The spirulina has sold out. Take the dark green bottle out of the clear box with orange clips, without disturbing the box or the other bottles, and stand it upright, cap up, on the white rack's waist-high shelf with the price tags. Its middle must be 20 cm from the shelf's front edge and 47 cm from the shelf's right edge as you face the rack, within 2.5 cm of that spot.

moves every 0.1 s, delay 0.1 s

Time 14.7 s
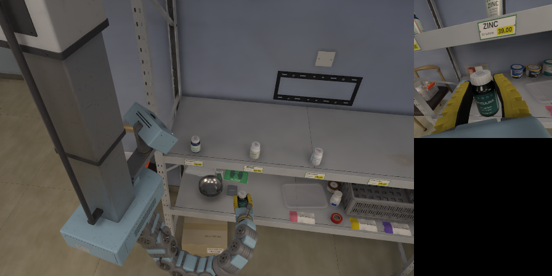C544 R550826486502514599599490500042e504856412

B517431492
B517432492
B516434492
B516437492
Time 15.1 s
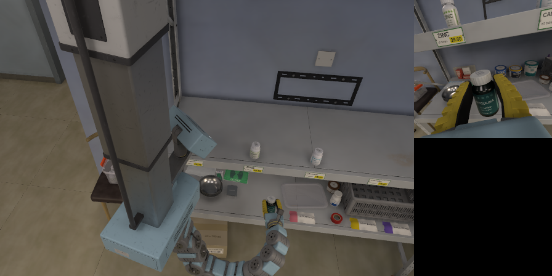C544 R583826479504514599599490497042e536856406

B516440492
B515442493
B515445493
B515449494
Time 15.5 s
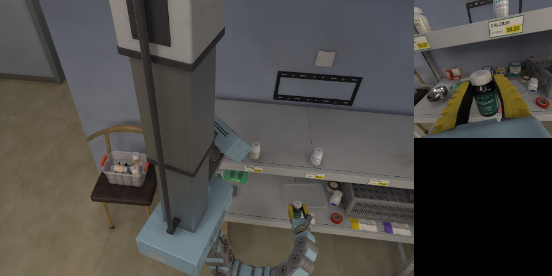C544 R612826472506514599599490495042e564856399

B514453494
B512456494
B511460495
B511465496
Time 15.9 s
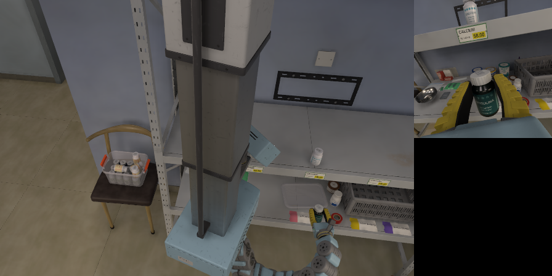C544 R634826466508514599599490493042e586856395

B510470496
B508475497
B506479498
B505484498
